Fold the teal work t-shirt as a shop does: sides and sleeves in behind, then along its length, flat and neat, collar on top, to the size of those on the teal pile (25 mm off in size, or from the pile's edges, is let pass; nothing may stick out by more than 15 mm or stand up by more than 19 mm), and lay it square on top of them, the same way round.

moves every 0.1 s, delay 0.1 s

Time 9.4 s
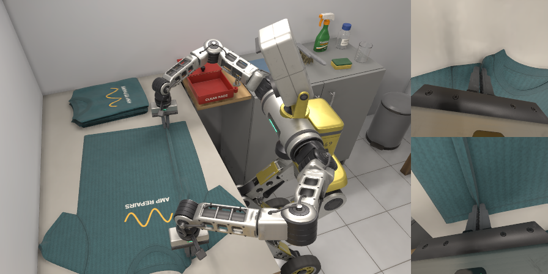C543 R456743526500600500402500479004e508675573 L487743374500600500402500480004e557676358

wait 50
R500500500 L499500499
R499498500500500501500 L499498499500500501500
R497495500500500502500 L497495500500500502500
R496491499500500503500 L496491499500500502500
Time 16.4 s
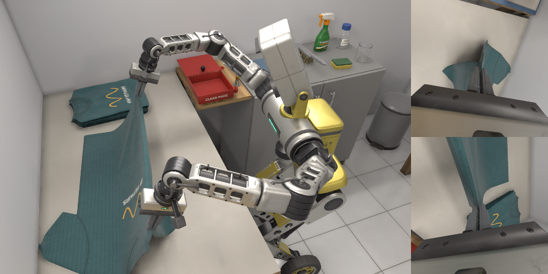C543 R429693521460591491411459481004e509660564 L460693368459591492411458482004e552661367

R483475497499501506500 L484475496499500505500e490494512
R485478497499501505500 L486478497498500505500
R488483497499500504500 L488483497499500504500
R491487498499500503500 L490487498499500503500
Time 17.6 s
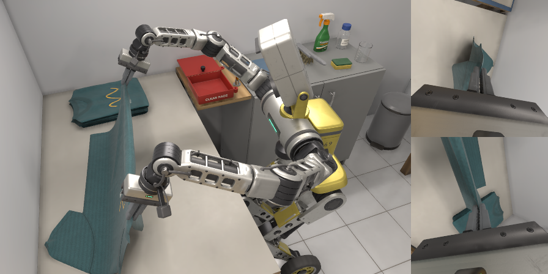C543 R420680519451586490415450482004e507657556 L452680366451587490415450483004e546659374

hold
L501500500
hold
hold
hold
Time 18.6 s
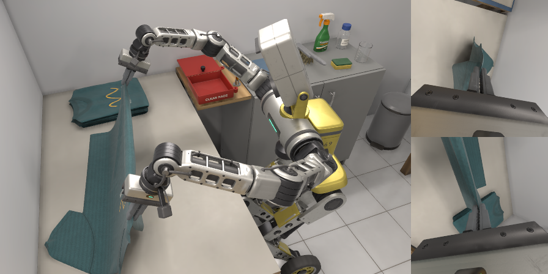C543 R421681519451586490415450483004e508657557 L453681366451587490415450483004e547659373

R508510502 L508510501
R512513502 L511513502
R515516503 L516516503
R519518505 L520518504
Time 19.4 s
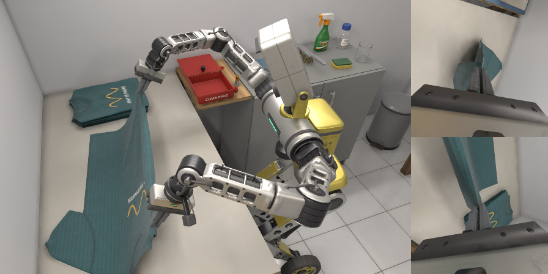C543 R435695522450586490416449483004e516661574 L467695369451586490415450483004e563664360

R521522505 L520522505
R520521505 L520522505
R520522504 L520522504
R520522504 L521522503
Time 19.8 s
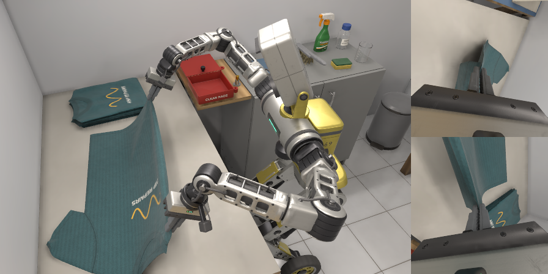C543 R444705524450586490416449483004e520666582 L476705371451586490415450483004e571669355

R520522505 L521522504
R520522505 L520522504
R520522505 L520522504
R520522504e511510512 L520522504e517511494
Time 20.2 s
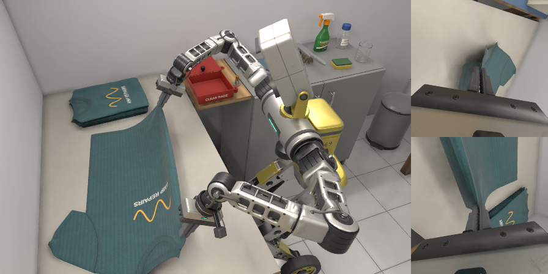C543 R453715526451586490415450483004e525672588 L485715373451586490415450483004e579676351

R521522504e510513512 L520522505
R521522505e509519512 L520521505
R520522505 L520522504
R520522504 L521522504
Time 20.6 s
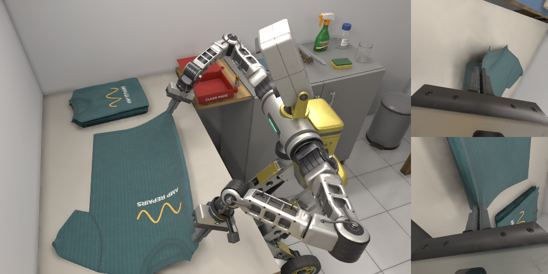C543 R462725528451586490415449483004e529679594 L494725375451586490415450483004e586682349

R520522504 L521522504
R520522505 L520522504
R520521505 L520521504
R518520504 L519520504
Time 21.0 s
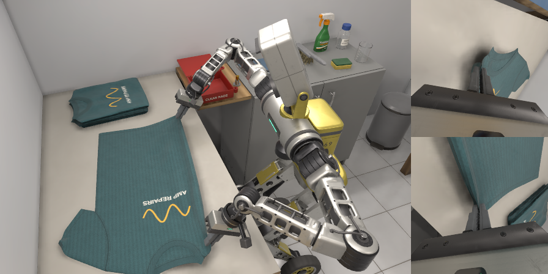C543 R472735530451586490415450483004e535686598 L503734377451586490415450483004e594691348

R516517503 L516518504
R514513503 L514513503
R512509503 L512508502
R509505502 L508505501
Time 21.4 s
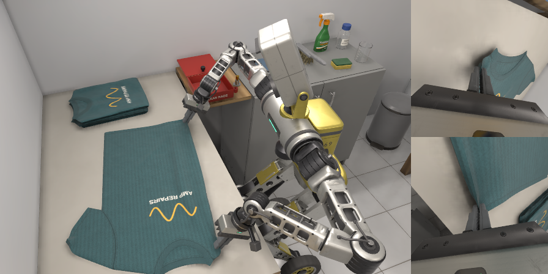C543 R478741531450586490416449483004e539691600 L510741378451586490415450483004e600696349

R505503501500500499500 L505503501
R502502501
L501500500
hold
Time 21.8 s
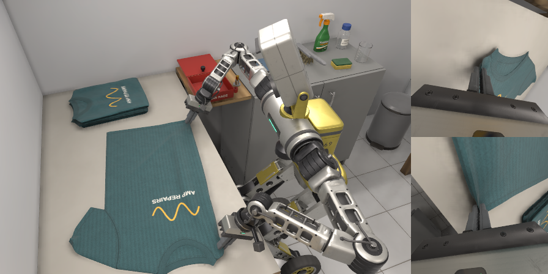C543 R479741531451587490415450483004e540692601 L511741378451587490415450483004e601698349

hold
R500500500500500500514 L500500500500500500514
hold
hold
hold
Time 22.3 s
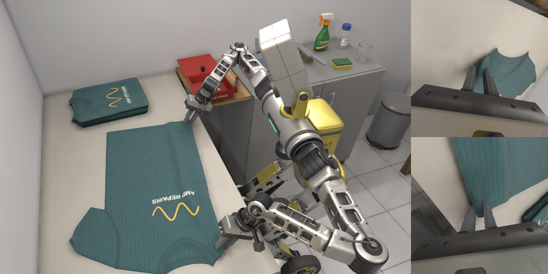C543 R479741531451587490415450483018e540692601 L511741378451587490415450483018e601698349

hold
R503498501500500499500 L502499500500500499500
R505497501501500498506 L505497501500500498506
R508494502501500496500 L508494502501500496500
R509491502501500494511 L510491502502499494508
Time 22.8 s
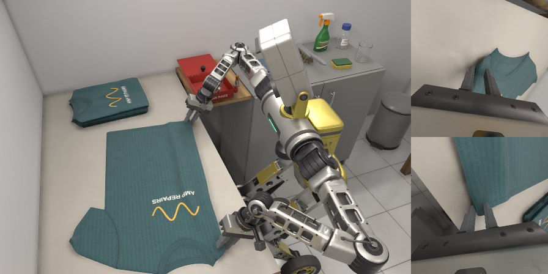C543 R481740532454588490413453482024e540692601 L513740379454588491414453482024e602698349

R510488502502500492500 L510488502502499491500
R510486502503500490508 L509486502502500489508
R506483501502500489500 L506483501502501489500
R503482501502500489505 L503482501502500489505
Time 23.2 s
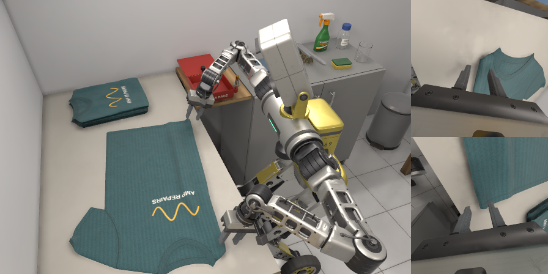C543 R485734533467594493408466481039e538688599 L517734379467594493408467481039e597693348

R500483500502500489500 L500483500502500490500
R497486499502500491500 L497485500502500491500
R497492499501500495500 L497491500
R499497500
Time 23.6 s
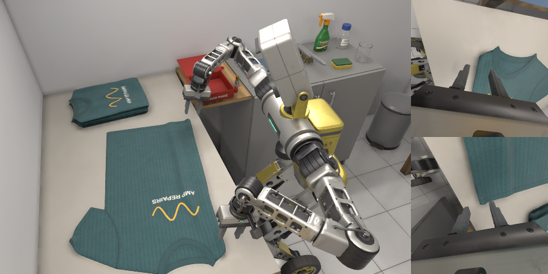C543 R485728532480598495404479480044e533682596 L517727380480598496404479480044e591686348

L500500500500500500500
hold
hold
B508500500
B523500500
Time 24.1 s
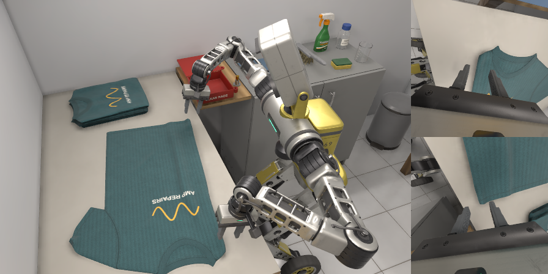C543 R485727532479598495404479480044e532682596 L516727380480598496404479480044e589686348

B539500500
L499501499 B550500500
B553500500
B550500501
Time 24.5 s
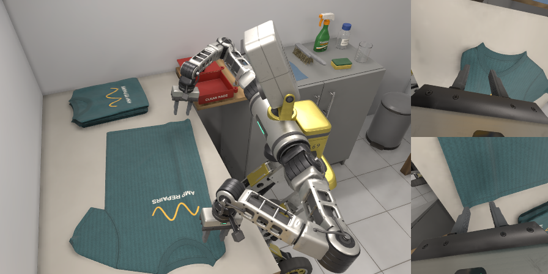C543 R467728529479598495404479480044e512682592 L499727376480598496404479480044e570686344

R500500500 B541500501
B527500500
B511500500
hold
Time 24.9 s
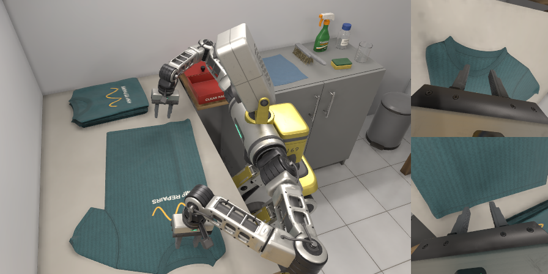C543 R451728525480598495404479480044e499682589 L483728372480598496404479480044e557686341

hold
hold
hold
hold
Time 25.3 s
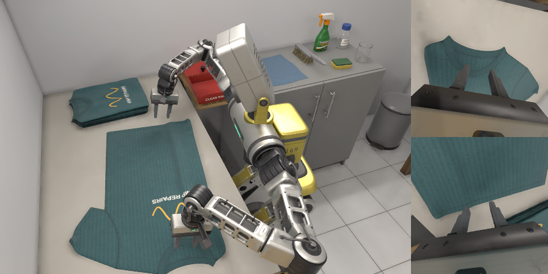C543 R452728525479598495404479480044e500682589 L484727372480598496404479480044e558686341

hold
R500501500
Re500497500 L500501500e501497500
Re500494501 Le501494500
Re500492501 Le501492499
Re500491501 Le501491500
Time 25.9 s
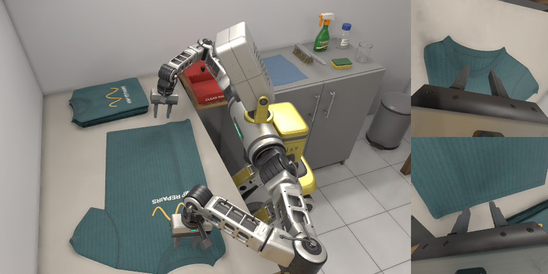C543 R452728525480598495404479480044e500680590 L484728372480598496404479480044e558684341

Re500489501 Le501489500
Re500487501 Le501487500
Re500485501 Le501485500
Re499485500 Le501485500
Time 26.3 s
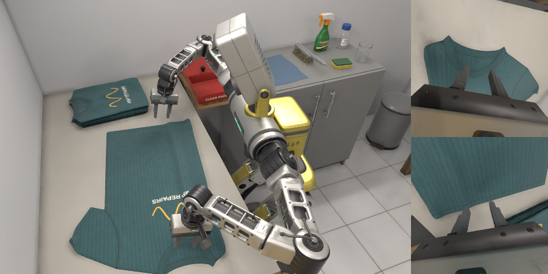C543 R452728525479598495404479480044e500674590 L484728372480598496404479480044e559678341

Re499485500 Le501484500
Re499486500 Le500485500
Re499487500 Le500486500
Re498488500 Le499487500
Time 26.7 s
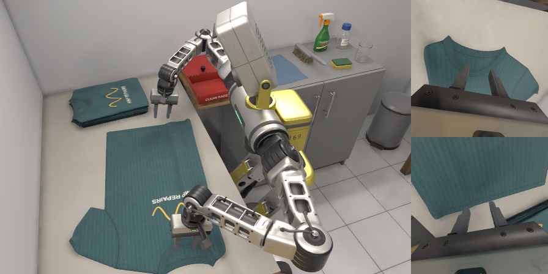C543 R452728525480598495404479480044e499668590 L484728372480598496404479480044e559672341

Re497485499 Le499484500
Re497483499 Le498482500
Re497484499 Le498483500
Re498488499 L500499500e498487500
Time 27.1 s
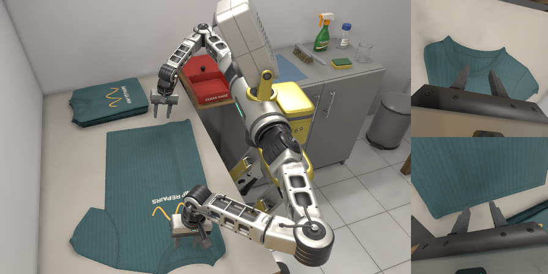C543 R452728525480598495404479480044e498661589 L484728372480598496404479480044e558664341

R500499500e499492499 Le499492500
Re499496500 Le499496500
hold
hold
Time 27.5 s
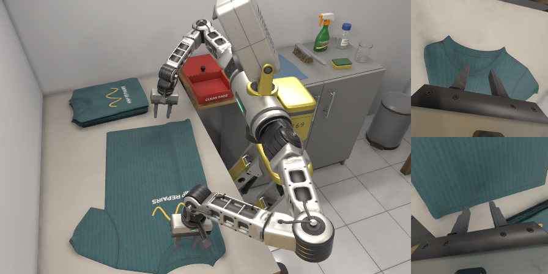C543 R452728525480598495404479480044e497658589 L484727372480598496404479480044e558662341

hold
hold
R495499499500500499500 L495499499500500499500
R488499497 L488499497
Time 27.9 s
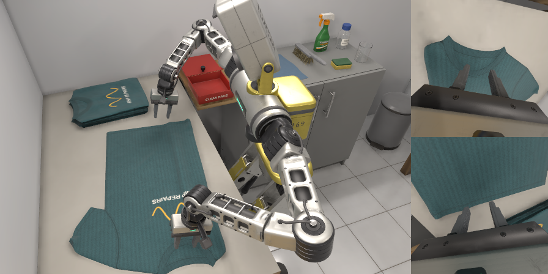C543 R451728525480598495404480480044e497658589 L483727372480598496404480480044e557661341

R478500495501500497500e482497489 L477500495501500497500
R470501493501500495503e474497482 L469501494501500495503e465491503
R465503492501500494500 L464503493501500495500e460491506
R464503491501500495500 L463505493501500495500e458492509
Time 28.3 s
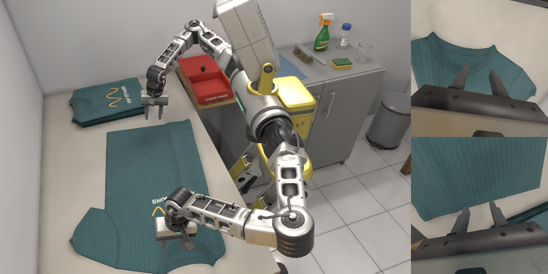C543 R439728522487599497403486480047e486656581 L471728370486599497403486480047e542657343

R467505492501500495500 L466506493501500495500e460494511
R470508494502500495500 L470508494501500495500
R474511495502500495500 L474510494501500495500
R478512495501500495500 L478512495501500495503
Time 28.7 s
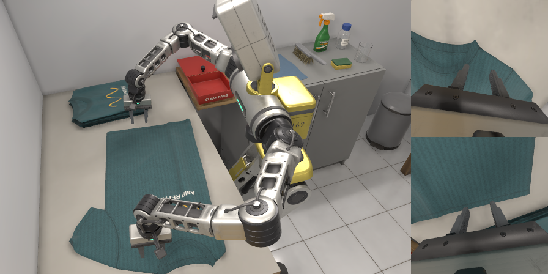C543 R425732519495600499402495480047e475656570 L457732367495600499402495480047e526656348

R483515496501500496503 L482515496501500496500
R487517497501500497500 L486516497501500497500
R491516498 L491516498
R495515499 L495515499
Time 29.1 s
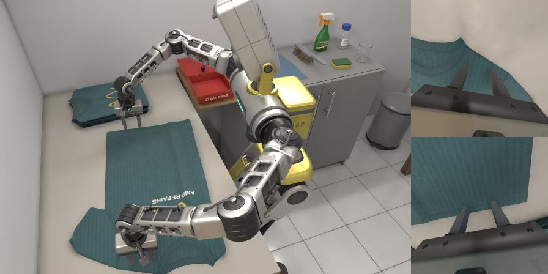C543 R419739518500600500402500480050e470659563 L451739366500600500402500480050e517660352

R498511500 L498511500
R499507500 L499507500
R500505500 L500505500
R500504500 L500504500
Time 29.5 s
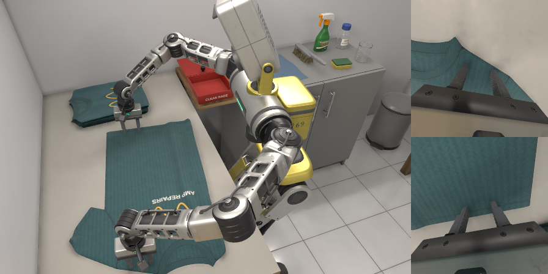C543 R418743518500600500402500480050e469661562 L450743366500600500402500479050e516662352

R500503500 L500503500
R500502500500500500497 L500502500
R500501500500500500496
L500501500
